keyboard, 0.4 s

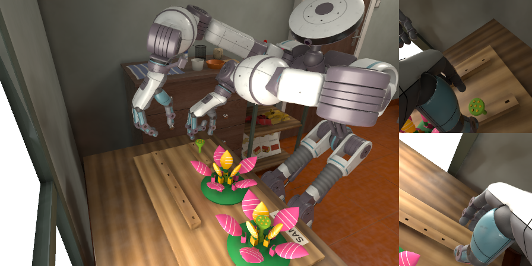R -116 387 713, 31 94 15, -84 34 -41, 40, tips 21 28 153, 34 88 154, 9 88 155. L 15 501 860, 0 100 0, 89 0 46, 36, tips 21 -19 153, 22 -97 155, 8 -54 93. Base. Camera 633, 1 50 86, 100 -2 0

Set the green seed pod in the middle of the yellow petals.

L> a2 f30 w4 x9 thumb 0 -3 0 index 0 5 0
